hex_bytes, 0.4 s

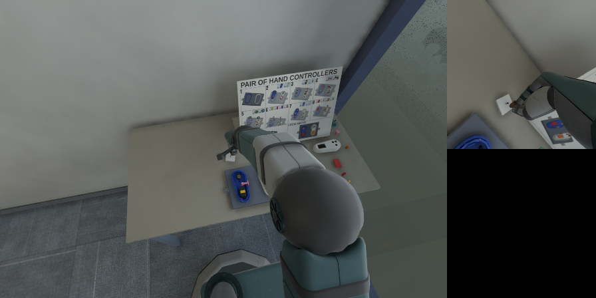R 40 705 393, 12 99 -11, -30 15 94, 0, tips 15 38 124, 16 57 125, 6 44 69. Base. Head 77 60. Camera 764, 0 87 50, 100 0 0

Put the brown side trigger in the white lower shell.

7FC7E078BA4C52D233FF2800800800800800800800800800800800800800800
